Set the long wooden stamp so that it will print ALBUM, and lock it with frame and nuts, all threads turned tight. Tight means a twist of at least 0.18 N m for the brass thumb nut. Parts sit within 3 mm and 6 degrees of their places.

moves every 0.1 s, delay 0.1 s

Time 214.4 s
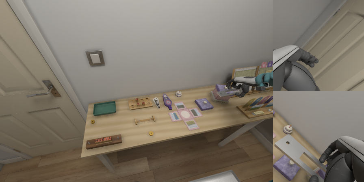C545 R644613358500600501478499597021t517522607i517570608m506545563e620569272 L380489290488510599599490513096t515512623i521394624m504394625e371516197 E489544

Rt499509497 B499563500
B499561499
B500557499
B500550499
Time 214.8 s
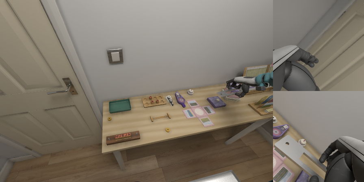C544 R644613358501600501478499597021t516522607i517570608m506545563e621569272 L380490290488510599599490513096t515512623i521394624m504394625e372516197 E489544

B499542500
B499532500
B500520500
B500508500
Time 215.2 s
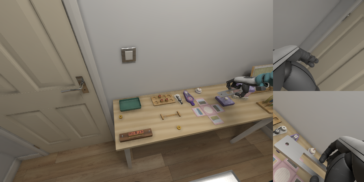C544 R644613358501600501478499597021t516522607i517570608m506545563e621569272 L380490290488510599599489513096t515512623i521394624m504394625e373516197 E489544

hold
hold
hold
hold
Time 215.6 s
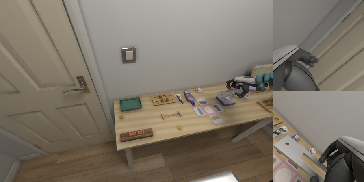C545 R644613358501600501478500597021t516522607i517570608m506545563e620569272 L380489290488510599599490513096t515512623i521394624m504394625e371516197 E489544

hold
hold
hold
hold
